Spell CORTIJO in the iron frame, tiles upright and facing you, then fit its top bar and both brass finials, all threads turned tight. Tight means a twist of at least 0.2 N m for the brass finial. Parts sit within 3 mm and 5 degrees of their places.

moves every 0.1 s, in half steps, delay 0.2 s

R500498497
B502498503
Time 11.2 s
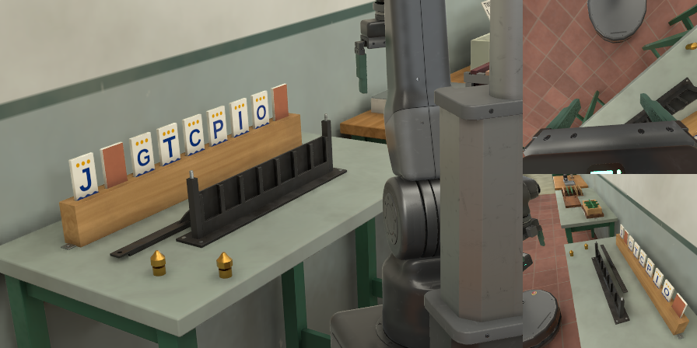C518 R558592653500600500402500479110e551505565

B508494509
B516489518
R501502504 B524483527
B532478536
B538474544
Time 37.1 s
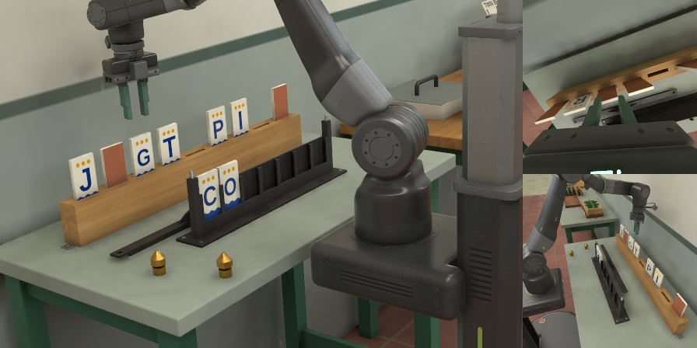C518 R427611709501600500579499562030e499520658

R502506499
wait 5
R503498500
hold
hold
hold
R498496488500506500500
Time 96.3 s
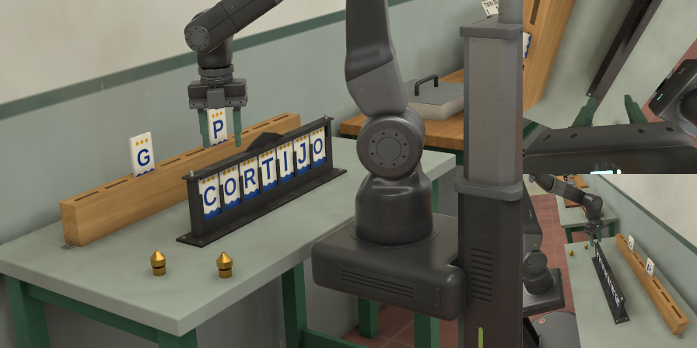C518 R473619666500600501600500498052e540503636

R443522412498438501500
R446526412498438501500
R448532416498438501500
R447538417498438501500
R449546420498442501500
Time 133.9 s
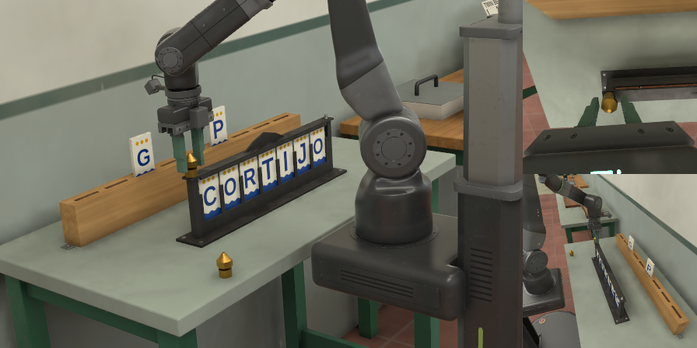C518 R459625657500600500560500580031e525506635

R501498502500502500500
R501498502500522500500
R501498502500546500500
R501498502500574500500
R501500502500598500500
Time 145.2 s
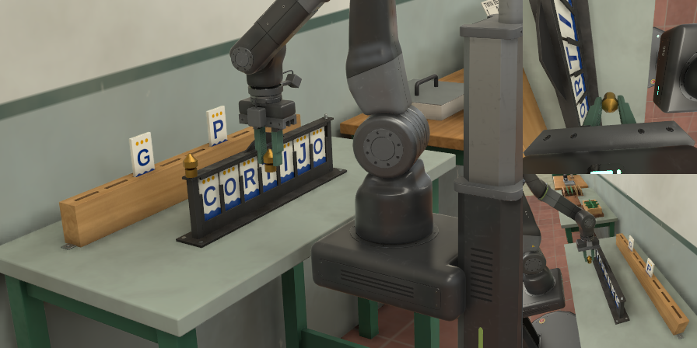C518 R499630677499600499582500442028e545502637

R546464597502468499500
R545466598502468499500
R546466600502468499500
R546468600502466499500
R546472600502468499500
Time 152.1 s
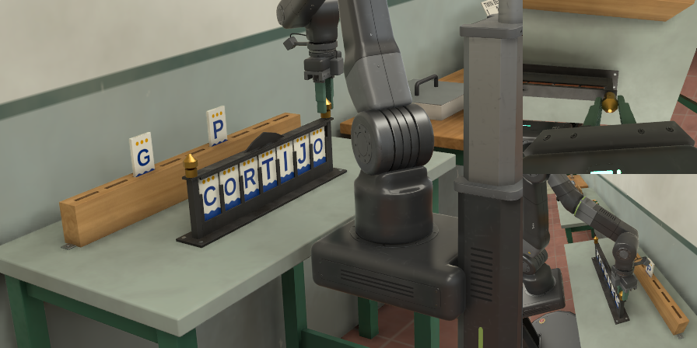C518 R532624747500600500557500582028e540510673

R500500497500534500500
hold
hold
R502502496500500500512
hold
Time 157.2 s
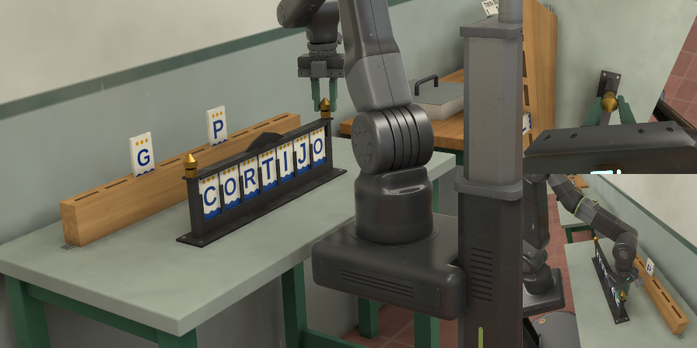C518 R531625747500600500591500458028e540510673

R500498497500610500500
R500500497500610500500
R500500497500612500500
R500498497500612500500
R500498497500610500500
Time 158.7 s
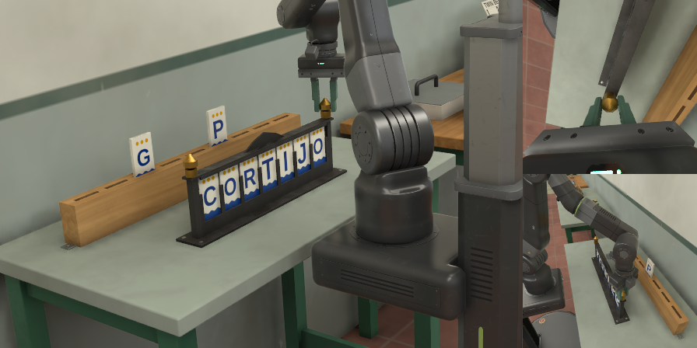C518 R532625747500600500407500536028e540511673

R499498496500610500500
R499498496500612500500
R499498496500612500500
R497498497500610500500
R497498497500610500500
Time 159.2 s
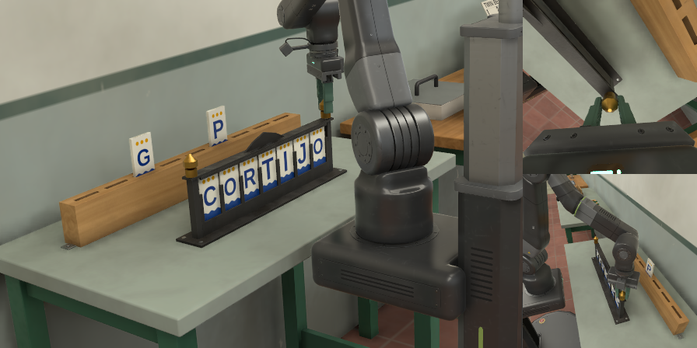C518 R532625747500600500484500599028e540511673

R497498497500608500500
R499498498500594500500
R499498498500574500500
R499498498500542500500
hold
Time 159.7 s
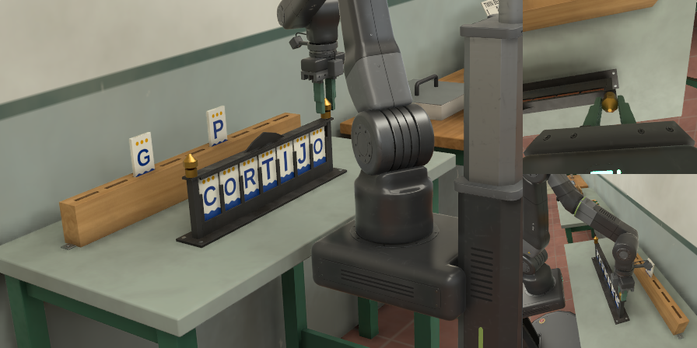C518 R532625747500600500573500568028e540511673

hold
R499498498500500500512
hold
hold
hold
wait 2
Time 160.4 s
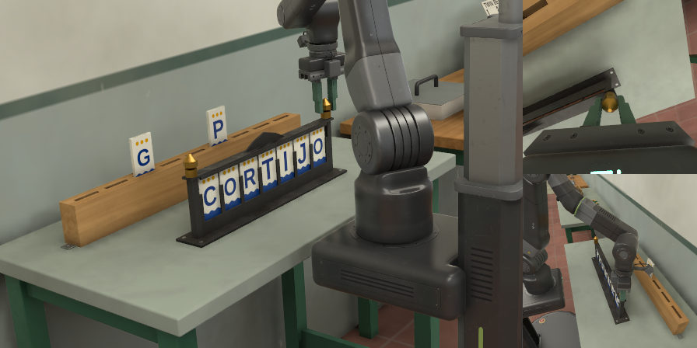C518 R532625747500600500585500553028e540511673

R500500497500494500500
R500500497500470500500
R500500497500442500500
R500498497500416500500
R500498497500400500500
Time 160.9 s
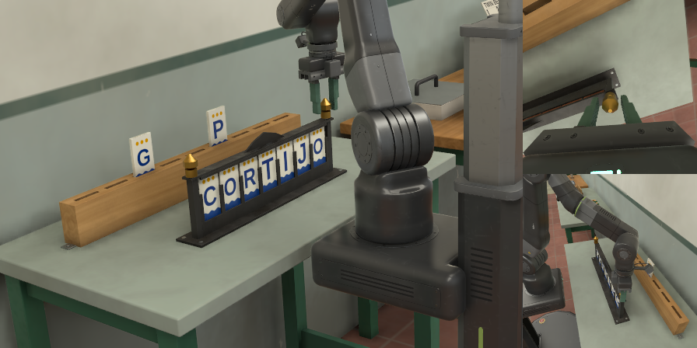C518 R531625747500600500579500561040e540511673

R500498497500392500500
R500498497500390500500
R500498497500388500500
R500500497500388500500
R500500500500390500500
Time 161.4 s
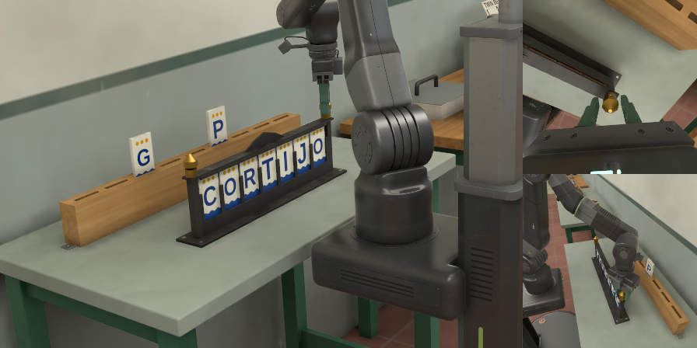C518 R531625747500600500500500600040e540511673

R500498500500390500500
R500498497500390500500
R500498497500390500500
R500498497500388500500
R500500497500388500500
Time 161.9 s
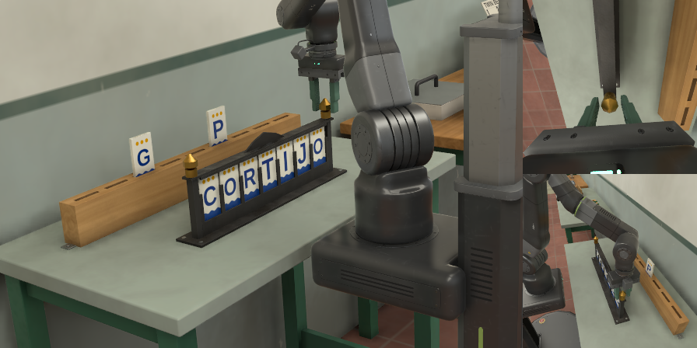C518 R532625747500600500414500551040e540511673

R500500497500390500500
R499498498500390500500
R499498498500390500500
R500498497500388500500
R502500499500388500500
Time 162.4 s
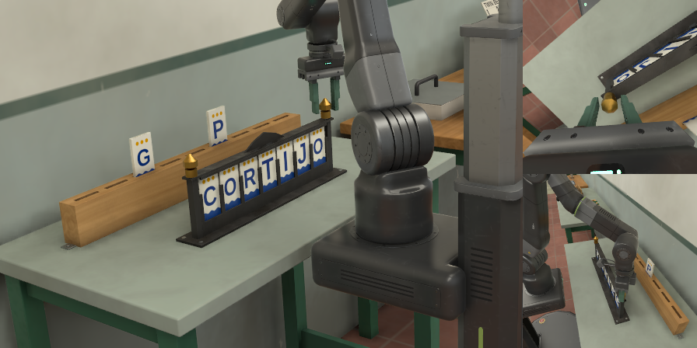C518 R531625747500600500412500452040e540511673

R502500499500390500500
R500498497500390500500
R500498497500390500500
R500498497500390500500
R499498498500388500500
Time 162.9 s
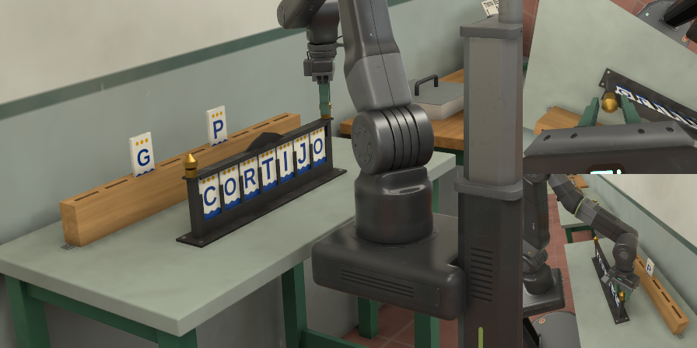C518 R532625747500600500497500400040e540511673

R499498498501388502500
R500500497501392502500
R500498497500408500500
R500498497502428499500
R500500497502458499500
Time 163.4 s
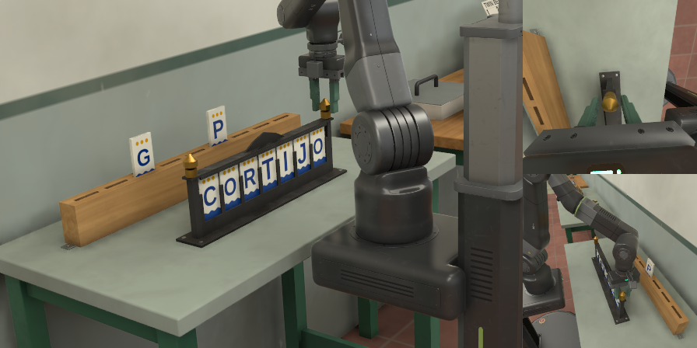C518 R531625747500600500584500446040e540511673

hold
R500498500500498500500
R500498500500500500460
hold
hold
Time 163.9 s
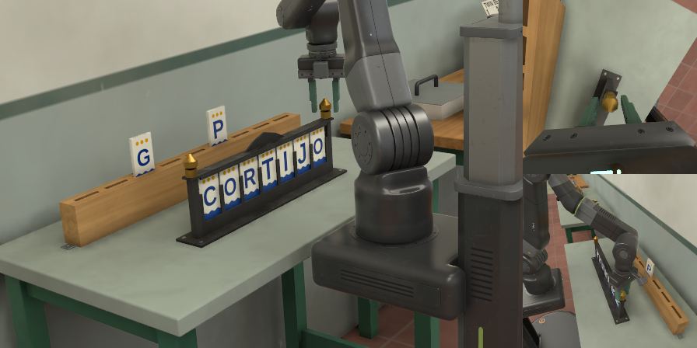C518 R531625747500600500598500478040e540511673

hold
hold
hold
R500498497500504500500
R500498497500528500500
R500498497500558500500
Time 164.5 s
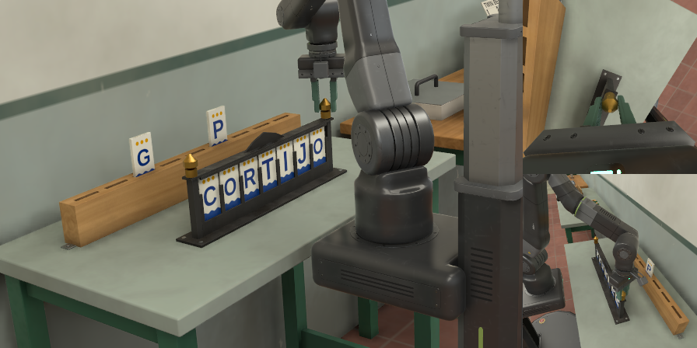C518 R532625747500600500598500478028e540511673

R500498497500584500500
R500498497501602502500
R500498497501610502500
R500498497500610500500
R500498497500610500500
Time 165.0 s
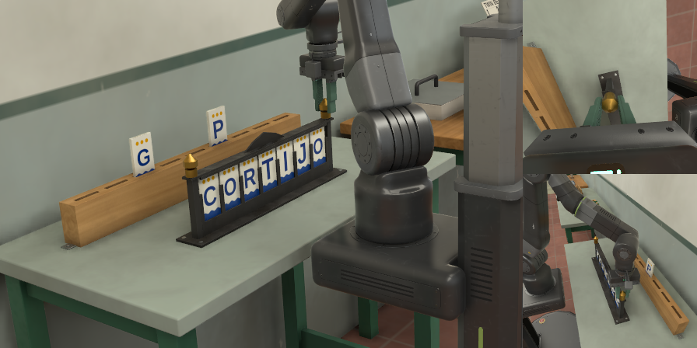C518 R532625747500600500561500421028e540511673

R500498497500612500500
R500498497500612500500
R500498497500610500500
R500498497500610500500
R500498497500610500500
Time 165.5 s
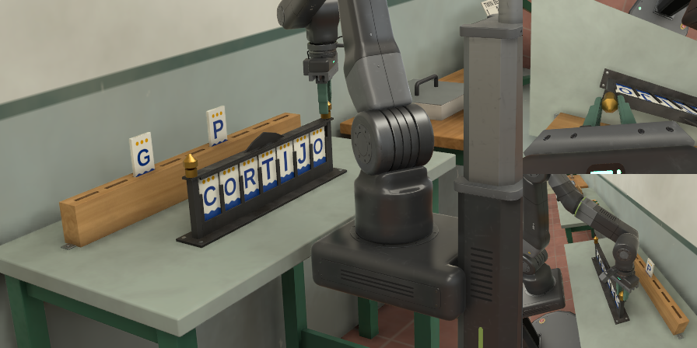C518 R532625747500600500462500407028e540511673

R500498497500610500500
R500498497500612500500
R500498497500612500500
R500498497500610500500
R500498497500610500500
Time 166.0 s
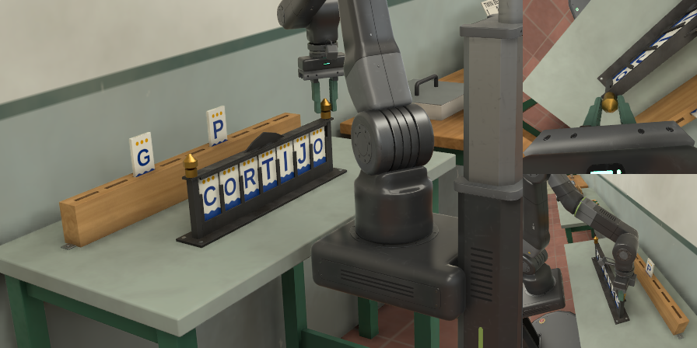C518 R532625747500600500401500485028e540511673

R500498497500612500500
R500498497500612500500
R500498497500610500500
R500498497500610500500
R500498497500610500500
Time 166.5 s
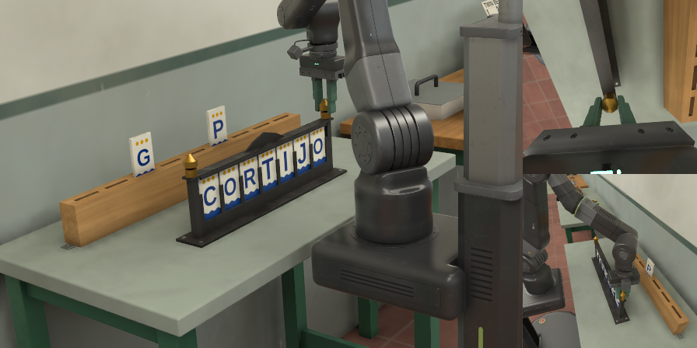C518 R532625747500600500437500578028e540511673

R500498497500610500500
R500498497500612500500
R500498497500612500500
R500498497500608500500
R500498497498594501500
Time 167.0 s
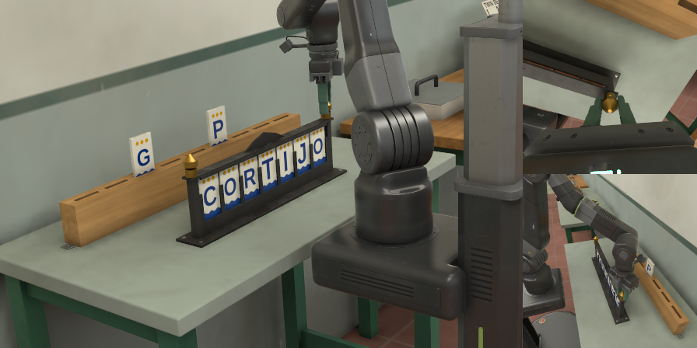C518 R532625747500600500535500594028e540511673

R500498497500574500500
R500498497500542500500
hold
hold
hold
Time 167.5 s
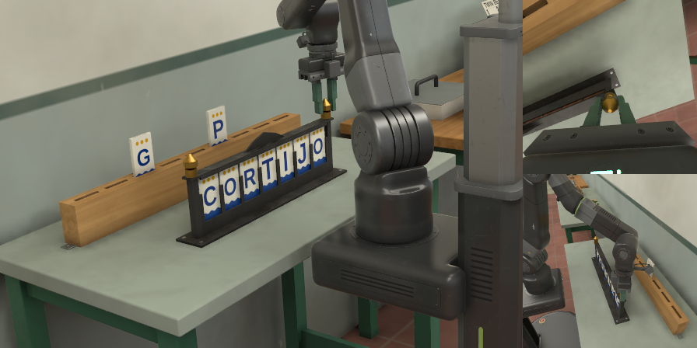C518 R532625747500600500585500553028e540511673

R500498497500500500512
hold
hold
hold
R500500497500484500500
R500500497500456500500
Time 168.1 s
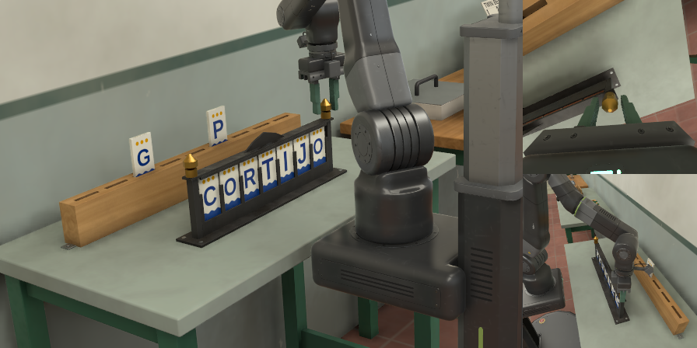C518 R532625747500600500585500553040e540511673

R499498498500428500500
R499498498500406500500
R500498497500394500500
R500500497500390500500
R500498497500390500500
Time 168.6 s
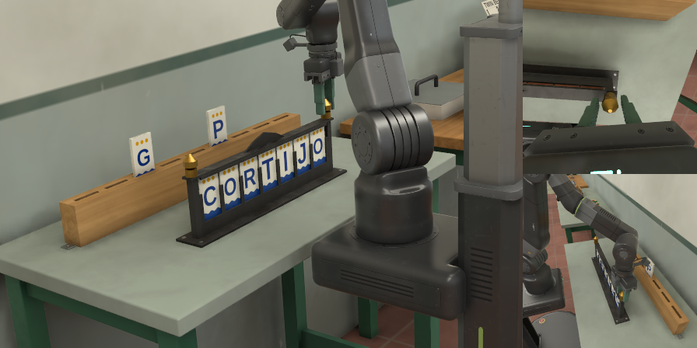C518 R531625747500600500540500592040e540511673

R500498497500390500500
R500498497500390500500
R500500497500388500500
R499500498500388500500
R500498500500390500500
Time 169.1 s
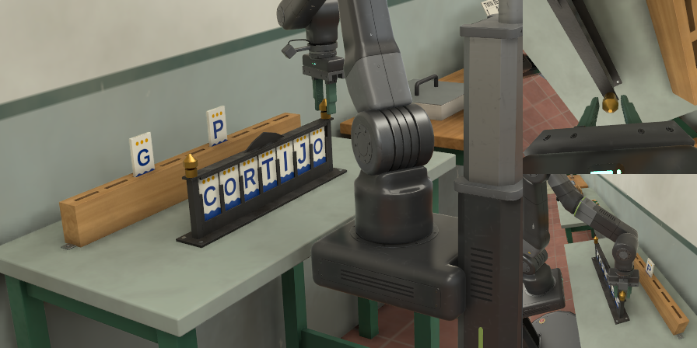C518 R532625747500600500442500581040e540511673

R502498499500390500500
R500498497500390500500
R500498497500388500500
R500498497500388500500
R500500497500390500500
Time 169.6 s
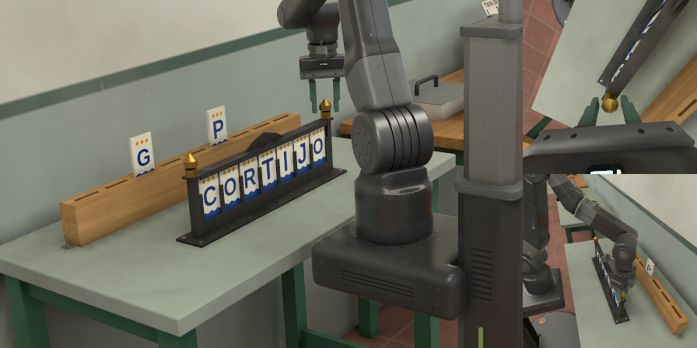C518 R532625747500600500400500491040e540511673

R499500498500390500500
R499498498502390499500
R500498497502390499500
R500498497500388500500
R502500499500388500500
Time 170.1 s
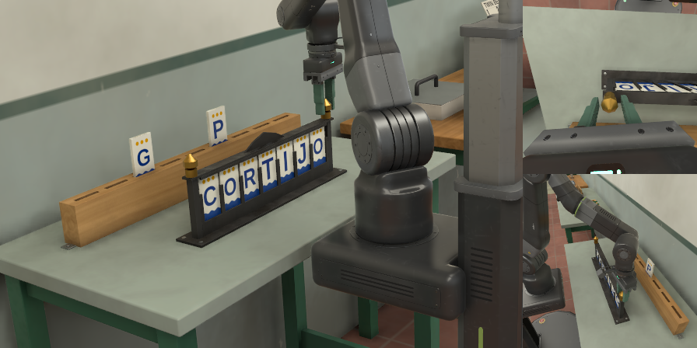C518 R531625747500600500457500410040e540511673

R502500499500390500500
R500498497500390500500
R499498498500390500500
R499498498500390500500
R500498497500398500500
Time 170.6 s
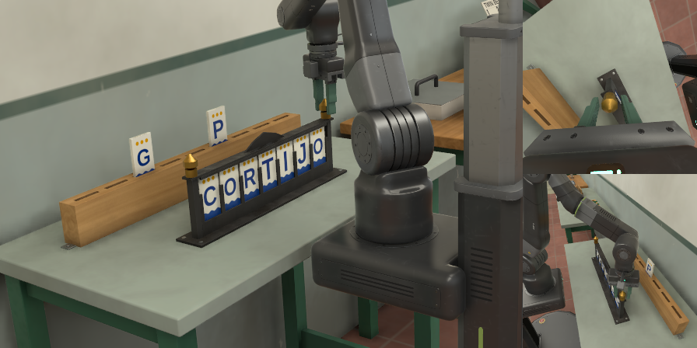C518 R532625747500600500556500417040e540511673

R500498497501414502500
R500498497501442502500
R500500497500474500500
hold
hold
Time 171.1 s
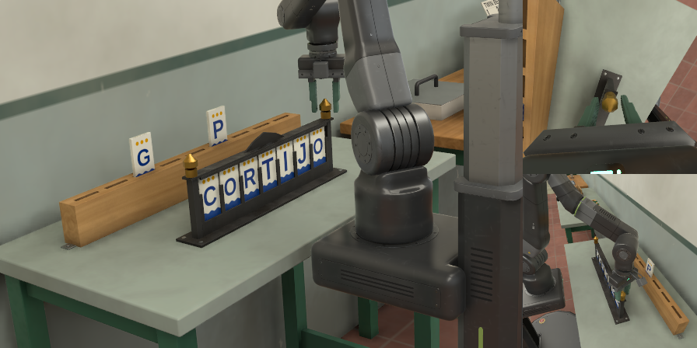C518 R532625747500600500597500477040e540511673

R500498497500500500460
hold
hold
hold
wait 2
R500498500500516500500
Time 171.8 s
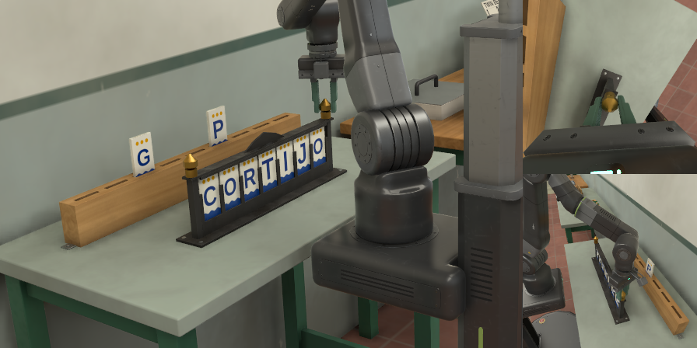C518 R532625747500600500598500478028e540511673

R500498500500544500500
R500498500500572500500
R500498500500594500500
R502498499500606500500
R502498499500610500500
